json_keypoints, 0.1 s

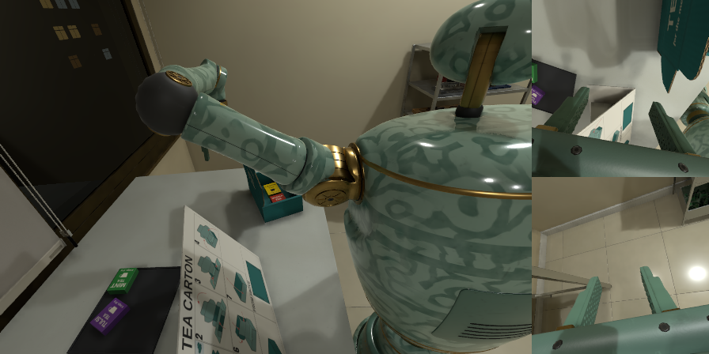R 476 -189 130, 64 16 -75, 2 -98 -18, 50. L 275 498 306, -13 6 -99, 6 -100 -7, 77. Base. Camera -366 322 631, 84 8 -54, 1 -99 -13
{"right": {"points": [399.1, -208.2, 220.1, 474.8, -155.0, 136.1, 476.5, -224.0, 123.2]}, "left": {"points": [290.0, 491.2, 425.0, 277.6, 450.1, 302.9, 272.1, 546.7, 309.5]}, "base": [0.0, 0.0, 0.000]}

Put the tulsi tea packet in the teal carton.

{"right": {"points": [399.3, -207.9, 220.1, 475.1, -154.9, 136.0, 476.7, -223.9, 123.2]}, "left": {"points": [262.0, 545.3, 401.3, 237.2, 506.2, 280.5, 243.1, 602.8, 286.9]}, "base": [-0.1, 0.0, 0.000]}
